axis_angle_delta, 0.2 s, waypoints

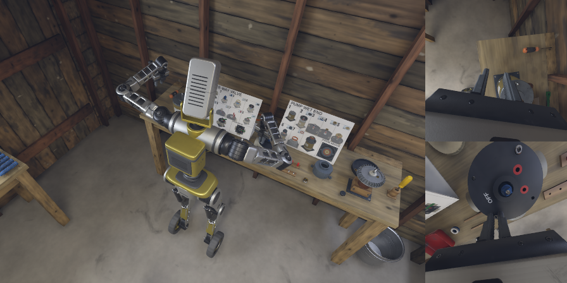R 438 -232 115, -1 0 -100, -24 -97 1, 10. L 380 531 314, 12 36 -93, 95 -32 0, 32. Base. Camera -701 -493 1352, 58 32 -75, 50 -86 2

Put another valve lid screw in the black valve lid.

right position: 0.0 0.0 -0.1; rotation: 0.00 0.00 -1.00 27.5; gripper: 0.0
left position: 0.0 0.0 0.0
base: 0.0 0.0 0.0
